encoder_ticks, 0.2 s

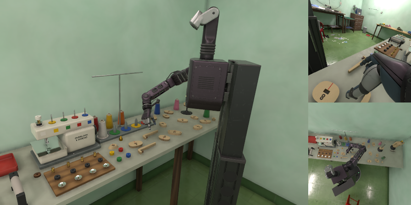R joints 52 64 -88 93 123 -59 -63, 324 -208 100, -45 10 -89, 19 98 2, 52, tips 13 -4 104, 13 83 105, 5 36 62, -8 34 55, -18 33 50. Torso joints 758. Base. Camera 108 918 625, 18 -94 -30, -98 -20 5
2645,2771,1047,3112,3446,1371,1328,52,13,-4,104,13,83,105,5,36,62,-8,34,55,-18,33,50,758,0,0,2048

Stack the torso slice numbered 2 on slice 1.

2645,2771,1047,3113,3445,1372,1329,52,13,-5,104,13,84,106,5,36,62,-8,34,55,-18,33,50,758,53,14,2094
